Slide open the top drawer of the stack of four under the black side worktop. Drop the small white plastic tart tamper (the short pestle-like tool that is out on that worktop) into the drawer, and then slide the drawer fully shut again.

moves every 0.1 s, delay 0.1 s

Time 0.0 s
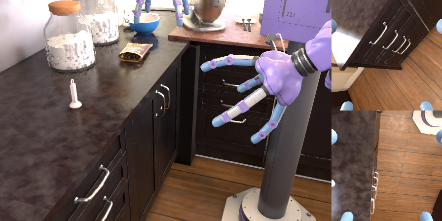C530 R496588573500600500555500417196t500390679i609500679m500609679r391500679 L542607442430567526541507591195t500610679i610500679m500390679r390500679

hold
R500501499
R499504498499498500500
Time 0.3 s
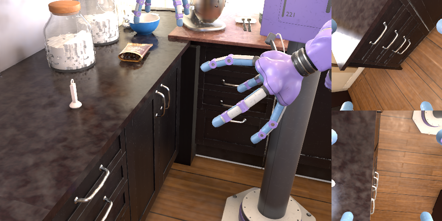C530 R496588573500600500555500417196t500390679i609500679m500609679r391500679 L542607442430567526541507591195t500610679i610500679m500390679r390500679

R498508495499495501500
R496514490497492502500
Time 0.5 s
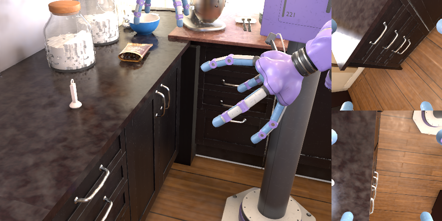C530 R495589572500600499558499419196t500390679i609500679m500609679r391500679 L542607442430567526541507591195t500610679i610500679m500390679r390500679

R496518486497490504500
R495523482495488504500
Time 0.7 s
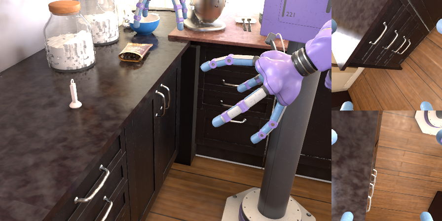C530 R494593569497600496564499423196t500390679i609500679m500609679r391500679 L542607442430567526541507591195t500610679i610500679m500390679r390500679

R496526480495486505500
R497527477494484505500
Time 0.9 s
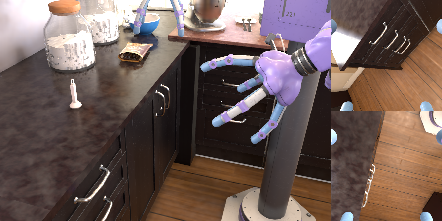C530 R493599565495600492572498430196t500390679i609500679m500609679r391500679 L542607442430567526541507591195t500610679i610500679m500390679r390500679

R498527475493483506500
R500526474493483506500
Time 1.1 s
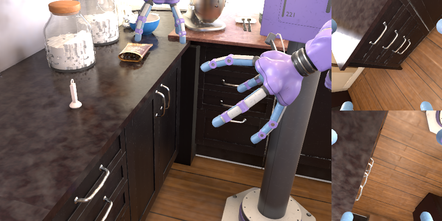C530 R493605560492599487580498440196t500390679i609500679m500609679r391500679 L542607442430567526541507591195t500610679i610500679m500390679r390500679

R502524474493484506500
R503521474493486506500
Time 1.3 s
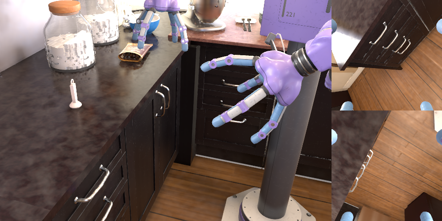C530 R493610554490598481587499450196t500390679i609500679m500609679r391500679 L542607442430567526541507591195t500610679i610500679m500390679r390500679

R504518476493488506500
R504514479494489506500
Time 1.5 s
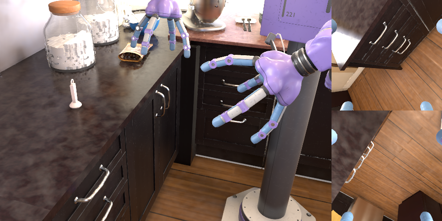C530 R494614549488596475591500459196t500390679i609500679m500609679r391500679 L542607442430567526541507591195t500610679i610500679m500390679r390500679

R504511483495491505500
R503508488496494504500
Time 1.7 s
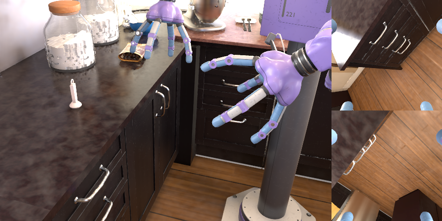C530 R494616545486594470594502465196t500390679i609500679m500609679r391500679 L542607442430567526541507591195t500610679i610500679m500390679r390500679

R502505493498497502500
R501502497499499501500
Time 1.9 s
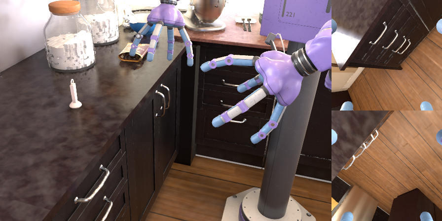C530 R495617544485594468595504468196t500390679i609500679m500609679r391500679 L542607442430567526541507591195t500610679i610500679m500390679r390500679

hold
R500500500
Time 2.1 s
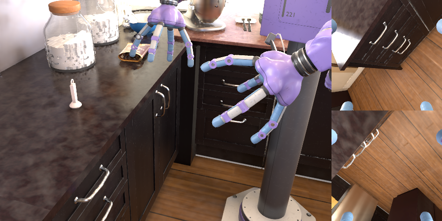C530 R495618543485593468595504468196t500390679i609500679m500609679r391500679 L542607442430567526541507591195t500610679i610500679m500390679r390500679

hold
Rt500502500i498500500m500498500r502500500
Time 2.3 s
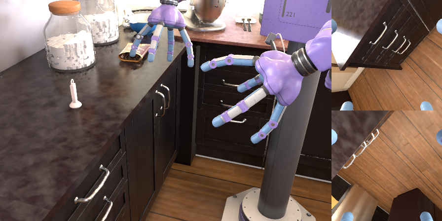C530 R495618543485593468595504468196t500390679i609500679m500609679r391500679 L542607442430567526541507591195t500610679i610500679m500390679r390500679

R502504495498497501500t500512500i488500500m500488500r512500500
R504509487496493502500
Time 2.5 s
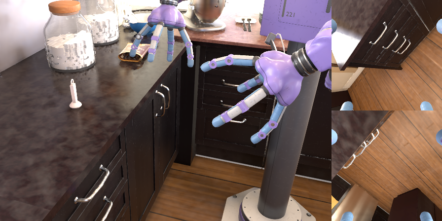C530 R495618542485593466595504469192t500394679i606500679m500606679r394500679 L542607442430567526541507591195t500610679i610500679m500390679r390500679

R503517478493490503500t500510500i489500500m500489500r511500500
R500524471491487504500t500506499i490500499m500490499r510500499
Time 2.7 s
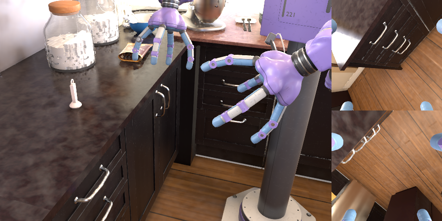C530 R496621538486591461597505476175t500402679i597500679m500597679r403500679 L542607442430567526541507591195t500610679i610500679m500390679r390500679

R503528469490486505500t500505500i489500500m500489500r511500500
R508529469490486507500t500505500i489500500m500489500r511500500
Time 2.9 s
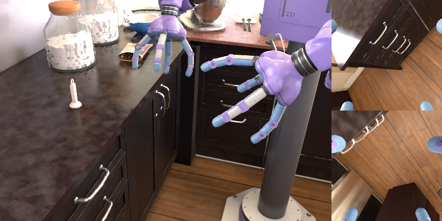C530 R496627531488588454599507486165t500406679i590500679m500590679r410500679 L542607442430567526541507591195t500610679i610500679m500390679r390500679

R512528470489487509500t500507500i488500500m500488500r512500500
R512525471489487510500t500508500i488500500m500488500r512500500
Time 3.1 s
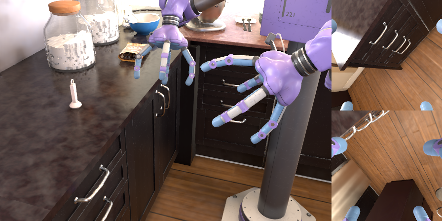C530 R499633524488583446599512496155t500409679i584500679m500584679r416500679 L542607442430567526541507591195t500610679i610500679m500390679r390500679

R509525472489488510500t500509500i489500500m500489500r511500500
R505527472489488510500t500509500i488500500m500488500r512500500
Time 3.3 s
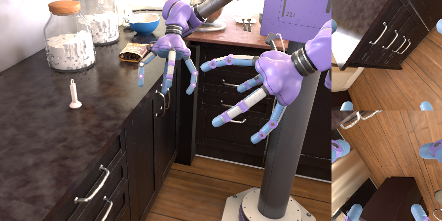C530 R501638518487578438598519504142t500415679i577500679m500577679r423500679 L542607442430567526541507591195t500610679i610500679m500390679r390500679

R502532472489488510500t500509500i488500500m500488500r512500500
R500537472489488510500t500509500i488500500m500488500r512500500
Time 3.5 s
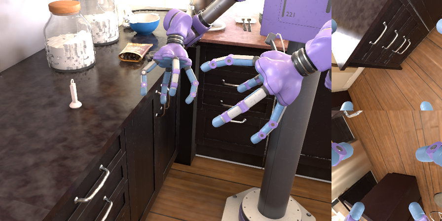C530 R501644512488572432596527511129t500421679i570500679m500570679r430500679 L542607442430567526541507591195t500610679i610500679m500390679r390500679

R498541472489488510500t500509500i488500500m500488500r512500500
R497545472489488511500t500510500i488500500m500488500r512500500
